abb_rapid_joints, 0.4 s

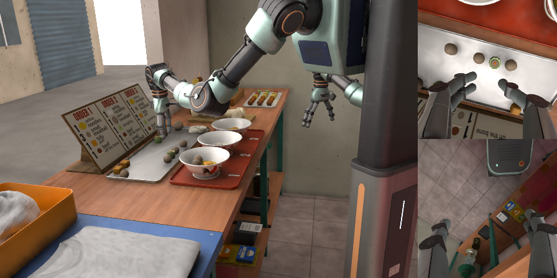R joints -2 -4 117 -4 -114 -92, 389 -223 917, 0 0 -100, 0 100 0, 126, tips 0 -75 146, 12 74 147, -12 74 147. L joints 29 25 74 25 -101 -40, 563 413 947, 6 -4 -100, -83 55 -8, 38, tips 0 28 146, 12 -26 147, -12 -27 147. Torso joints 821. Base. Camera -708 861 1380, 84 -42 -33, -47 -88 -5
T_ROB_R: MoveAbsJ [-2.3,-3.9,116.7,-4.3,-114.3,-91.9], vmax, fine, tool0;
T_ROB_R: g_MoveTo 126.1;
T_ROB_R: Set_thumb [0.0,-74.9,145.6];
T_ROB_R: Set_index [11.5,73.6,146.7];
T_ROB_R: Set_middle [-11.5,73.6,146.7];
T_ROB_L: MoveAbsJ [29.1,25.1,73.9,25.5,-101.0,-39.7], vmax, fine, tool0;
T_ROB_L: g_MoveTo 37.6;
T_ROB_L: Set_thumb [0.0,27.8,145.6];
T_ROB_L: Set_index [11.5,-26.5,147.0];
T_ROB_L: Set_middle [-11.5,-27.2,146.7];
Set_torso [821.2];
Set_base [0.0,0.0,0.0];

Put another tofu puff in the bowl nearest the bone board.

T_ROB_R: MoveAbsJ [-2.3,-4.0,116.7,-4.3,-114.3,-92.0], vmax, fine, tool0;
T_ROB_L: MoveAbsJ [29.6,33.0,66.4,25.9,-92.4,-55.1], vmax, fine, tool0;
T_ROB_L: g_MoveTo 37.5;
T_ROB_L: Set_thumb [0.0,27.3,145.5];
T_ROB_L: Set_index [11.5,-26.2,146.9];
T_ROB_L: Set_middle [-11.5,-27.3,146.6];
Set_base [0.0,-0.1,0.0];
